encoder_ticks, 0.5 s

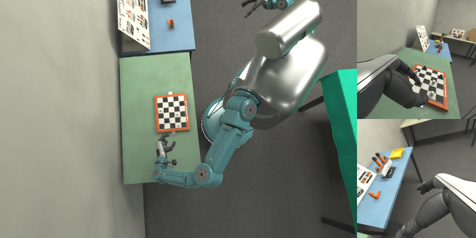R joints -28 18 44 143 50 -76 73, 319 -371 247, 51 63 -59, 54 -77 -35, 96, tips 15 -12 123, 21 106 124, 4 106 125. L joints -49 74 13 72 -17 68 115, 240 476 148, -13 -77 -63, -98 20 -4, 20, tips 15 -22 124, 15 -72 126, 6 -43 73. Torso joints 409. Base. Camera 97 578 1399, 14 -17 -98, -82 -58 -1
1731,2256,2545,3673,2622,1181,2874,96,15,-12,123,21,106,124,4,106,125,1492,2885,2193,2869,1860,2823,3362,20,15,-22,124,15,-72,126,6,-43,73,409,0,0,2048

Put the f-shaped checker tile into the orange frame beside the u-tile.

1732,2259,2548,3676,2624,1177,2877,96,15,-12,123,21,106,124,4,106,125,1419,2823,2345,2835,1776,2920,3395,21,15,-22,124,15,-72,126,6,-43,74,407,0,0,2048
